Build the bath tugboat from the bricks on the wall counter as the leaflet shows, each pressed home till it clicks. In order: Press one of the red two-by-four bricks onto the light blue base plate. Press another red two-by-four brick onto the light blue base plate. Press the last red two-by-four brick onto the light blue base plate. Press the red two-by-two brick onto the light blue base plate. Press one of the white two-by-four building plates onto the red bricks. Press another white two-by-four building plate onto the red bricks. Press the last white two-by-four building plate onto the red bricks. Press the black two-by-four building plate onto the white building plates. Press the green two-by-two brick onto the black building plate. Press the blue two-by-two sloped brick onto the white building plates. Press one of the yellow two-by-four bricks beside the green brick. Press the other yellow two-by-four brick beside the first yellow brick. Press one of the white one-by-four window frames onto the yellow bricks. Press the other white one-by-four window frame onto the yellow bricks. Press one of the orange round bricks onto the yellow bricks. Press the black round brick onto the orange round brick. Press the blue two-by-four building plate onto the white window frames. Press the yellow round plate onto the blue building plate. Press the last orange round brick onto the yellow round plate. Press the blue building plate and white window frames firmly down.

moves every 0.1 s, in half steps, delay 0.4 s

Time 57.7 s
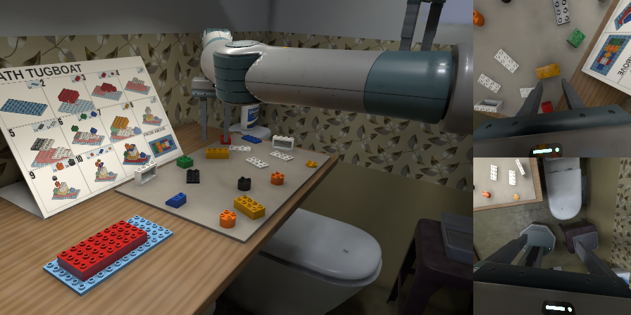C522 R620521489500600500572500570128e687471537 L492587490501600499400501495049e510525408

L505498515502496501500
L503498510
L504498507
L504498507
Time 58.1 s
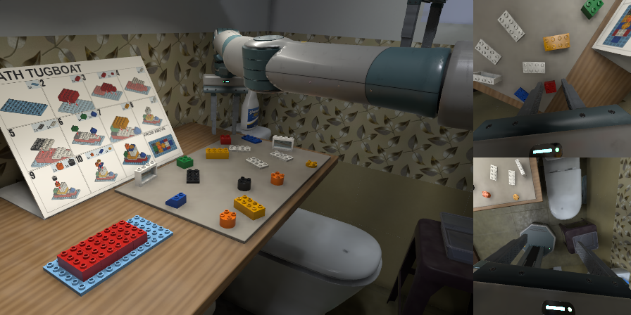C522 R620521490500600500572500570128e687471537 L497587507500600499401500486049e522523425

L504498507500498500500
hold
hold
hold
